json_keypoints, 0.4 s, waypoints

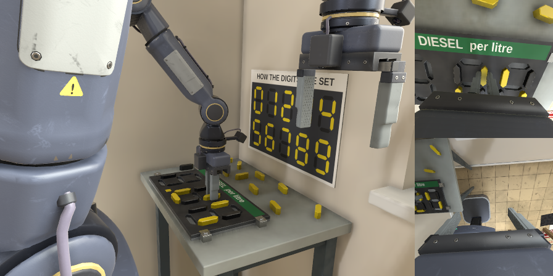R 422 -170 277, 0 0 -100, 0 -100 0, 110. L 432 208 22, 0 0 -100, -2 -100 0, 13. Base. Camera 102 -439 360, 42 87 -25, 90 -44 0
{"right": {"points": [422.2, -170.0, 397.3, 422.0, -105.0, 277.3, 422.0, -235.0, 277.3]}, "left": {"points": [431.9, 208.0, 141.6, 431.4, 191.7, 21.6, 432.1, 224.5, 21.6]}, "base": [0.0, 0.0, 0.000]}

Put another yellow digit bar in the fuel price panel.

{"right": {"points": [421.9, -170.2, 397.4, 421.8, -105.2, 277.4, 421.8, -235.2, 277.4]}, "left": {"points": [431.8, 208.0, 140.9, 431.0, 184.1, 20.9, 432.4, 232.0, 21.0]}, "base": [0.0, 0.2, -0.001]}
